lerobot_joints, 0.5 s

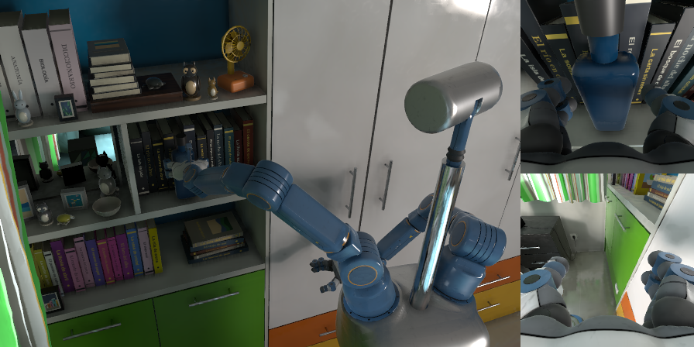R joints 23 100 17 80 60 39 -81, 408 122 22, 3 97 -26, 100 -3 0, 95, tips 0 -60 116, 16 59 118, -15 58 117. L joints 78 22 41 93 92 23 -43, 537 582 506, 96 13 -26, 13 -99 0, 85, tips 0 54 116, 15 -53 118, -15 -53 118. Torso joints 423. Camera -835 635 1315, 83 -19 -53, -22 -98 0
{"right_j1.pos": 22.9, "right_j2.pos": 99.7, "right_j3.pos": 17.4, "right_j4.pos": 80.4, "right_j5.pos": 59.8, "right_j6.pos": 39.4, "right_j7.pos": -81.2, "right_grip.pos": 83, "right_thumb_x.pos": 0.0, "right_thumb_y.pos": -59.6, "right_thumb_z.pos": 115.9, "right_index_x.pos": 15.5, "right_index_y.pos": 58.6, "right_index_z.pos": 117.6, "right_middle_x.pos": -15.1, "right_middle_y.pos": 58.2, "right_middle_z.pos": 117.2, "left_j1.pos": 78.0, "left_j2.pos": 21.8, "left_j3.pos": 40.7, "left_j4.pos": 92.9, "left_j5.pos": 91.7, "left_j6.pos": 22.8, "left_j7.pos": -42.7, "left_grip.pos": 74, "left_thumb_x.pos": 0.0, "left_thumb_y.pos": 53.9, "left_thumb_z.pos": 115.7, "left_index_x.pos": 15.3, "left_index_y.pos": -53.1, "left_index_z.pos": 117.9, "left_middle_x.pos": -15.5, "left_middle_y.pos": -53.3, "left_middle_z.pos": 117.7, "t1.pos": 422.5}

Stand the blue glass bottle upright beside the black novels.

{"right_j1.pos": 22.9, "right_j2.pos": 99.7, "right_j3.pos": 17.5, "right_j4.pos": 80.4, "right_j5.pos": 59.8, "right_j6.pos": 39.3, "right_j7.pos": -81.2, "right_grip.pos": 84, "right_thumb_x.pos": 0.0, "right_thumb_y.pos": -59.9, "right_thumb_z.pos": 115.9, "right_index_x.pos": 15.5, "right_index_y.pos": 58.7, "right_index_z.pos": 117.6, "right_middle_x.pos": -15.0, "right_middle_y.pos": 58.9, "right_middle_z.pos": 117.0, "left_j1.pos": 89.1, "left_j2.pos": 8.3, "left_j3.pos": 38.0, "left_j4.pos": 105.8, "left_j5.pos": 95.1, "left_j6.pos": 37.1, "left_j7.pos": -42.0, "left_grip.pos": 85, "left_thumb_x.pos": 0.0, "left_thumb_y.pos": 61.7, "left_thumb_z.pos": 115.4, "left_index_x.pos": 15.3, "left_index_y.pos": -60.3, "left_index_z.pos": 117.5, "left_middle_x.pos": -15.5, "left_middle_y.pos": -59.1, "left_middle_z.pos": 117.4, "t1.pos": 422.5}
